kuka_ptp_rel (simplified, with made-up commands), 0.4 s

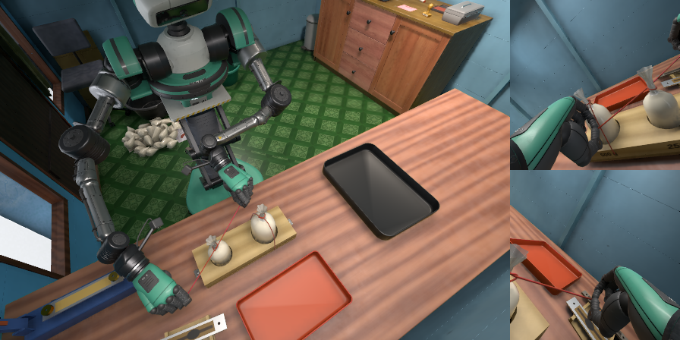R joints 79 43 -77 50 123 -26 -43, 748 -302 136, 36 25 -90, 85 30 42, 0, tips 18 39 106, 19 50 108, 6 45 63, -10 43 56, -22 42 51. L joints 67 8 -78 90 -3 -92 92, 581 -58 136, 43 3 -90, -86 -29 -42, 0, tips 18 -40 107, 19 -50 108, 7 -45 63, -10 -43 56, -22 -41 51. Torso joints 236. Base. Camera 931 -163 796, -55 25 -80, 48 88 -5

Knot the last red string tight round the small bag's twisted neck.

R: PTP_REL {A1 -0.07, A2 -0.92, A3 0.94, A4 -2.10, A5 0.20, A6 -0.94, A7 -1.84}
L: PTP_REL {A1 0.01, A2 0.00, A3 -0.06, A4 0.18, A5 0.05, A6 -0.58, A7 -0.26}
